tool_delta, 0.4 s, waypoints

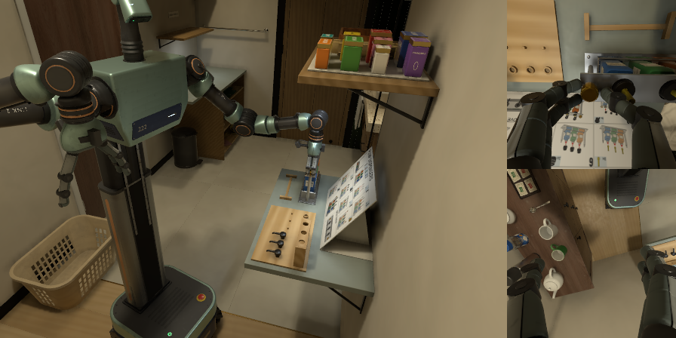R -332 392 595, 0 100 0, 50 0 87, 126, tips 0 -75 146, 12 74 147, -12 74 147. L 272 717 1223, 0 100 0, 30 0 96, 25, tips 0 21 145, 12 -21 146, -12 -20 146. Base. Camera 882, 1 51 86, 100 -3 0

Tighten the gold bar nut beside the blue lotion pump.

R500500500500500500500 L502499500500500403501t500500500i500500500m500499501 B500500500
